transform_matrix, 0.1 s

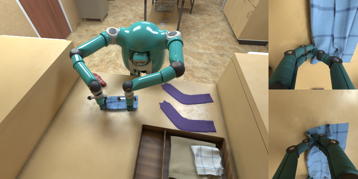R 525 -198 20, -3 0 -100, -97 -25 3, 0, tips 0 -6 146, 12 4 147, -12 5 147. L 498 0 20, 1 0 -100, -99 -17 -1, 0, tips 0 5 143, 12 -7 145, -12 -6 145. Base. Camera 1015 179 878, -62 -17 -77, -21 98 -5
right matrix: 0.247 -0.969 -0.026 0.525 -0.969 -0.247 0.000 -0.198 -0.007 0.025 -1.000 0.020; gripper: 0.000; thumb: 0.000 -0.006 0.146; index: 0.012 0.004 0.147; middle: -0.012 0.005 0.147
left matrix: 0.171 -0.985 0.010 0.498 -0.985 -0.171 0.003 0.000 -0.002 -0.011 -1.000 0.020; gripper: 0.000; thumb: 0.000 0.005 0.143; index: 0.012 -0.007 0.145; middle: -0.012 -0.006 0.145
base: 0.000 0.000 0.000

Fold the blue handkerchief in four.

right matrix: 0.238 -0.971 -0.014 0.524 -0.971 -0.238 -0.001 -0.198 -0.002 0.014 -1.000 0.028; thumb: 0.000 0.019 0.131; index: 0.012 -0.015 0.137; middle: -0.012 -0.015 0.137
left matrix: 0.171 -0.985 0.023 0.497 -0.985 -0.171 0.002 0.000 0.002 -0.023 -1.000 0.028; thumb: 0.000 -0.010 0.134; index: 0.012 0.006 0.139; middle: -0.012 0.007 0.138
